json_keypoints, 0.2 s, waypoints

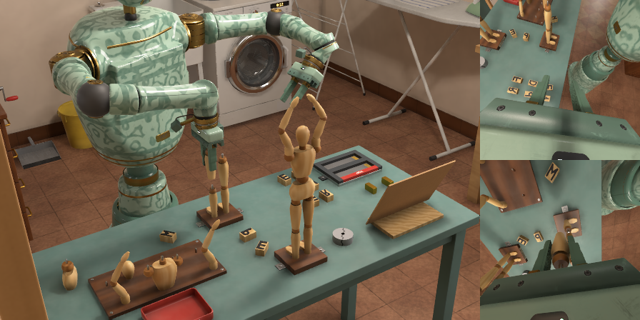R 467 -96 212, 1 0 -100, -95 31 -1, 30. L 456 281 276, -15 -69 -71, -97 25 -3, 41. Base. Camera 1588 -1140 1049, -61 63 -48, 74 67 -4
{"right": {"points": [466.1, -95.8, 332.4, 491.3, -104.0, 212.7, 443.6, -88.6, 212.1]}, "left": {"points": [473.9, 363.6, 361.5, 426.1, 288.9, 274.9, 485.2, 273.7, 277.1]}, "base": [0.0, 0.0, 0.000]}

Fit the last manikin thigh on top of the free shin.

{"right": {"points": [465.4, -86.5, 336.9, 484.2, -92.1, 217.1, 449.8, -81.0, 216.7]}, "left": {"points": [473.8, 363.2, 361.5, 426.0, 288.5, 275.0, 485.1, 273.3, 277.2]}, "base": [0.0, -0.1, 0.000]}
